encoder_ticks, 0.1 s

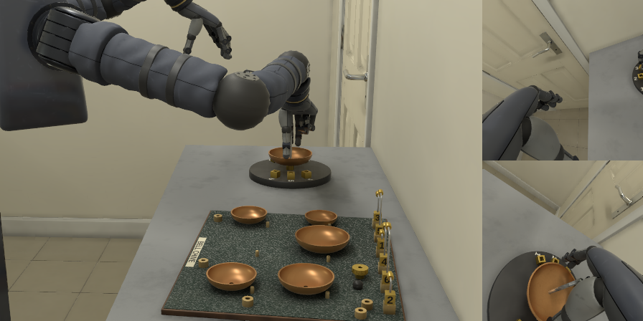R joints 67 51 -72 100 78 -55 -4, 562 -171 71, 0 0 -100, 65 76 0, 96, tips 15 -12 123, 24 106 124, 6 103 126, -10 43 56, -22 42 51. L joints 94 39 -74 123 66 -98 78, 484 105 247, 0 0 -100, -100 0 0, 96, tips 15 12 123, 21 -106 124, 4 -106 125, -13 -107 122, -28 -104 102. Torso joints 700. Base. Camera -248 -1460 491, 45 85 -29, 88 -47 0
2808,2631,1232,3185,2937,1421,2005,96,15,-12,123,24,106,124,6,103,126,-10,43,56,-22,42,51,3118,2492,1204,3444,2794,930,2939,96,15,12,123,21,-106,124,4,-106,125,-13,-107,122,-28,-104,102,700,0,0,2048

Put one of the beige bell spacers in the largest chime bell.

2812,2633,1235,3188,2941,1414,2005,96,15,-13,123,24,107,124,6,105,126,-10,41,62,-22,40,56,3118,2492,1204,3443,2794,930,2939,96,15,12,123,21,-106,124,4,-106,125,-13,-107,122,-28,-104,102,700,0,0,2048
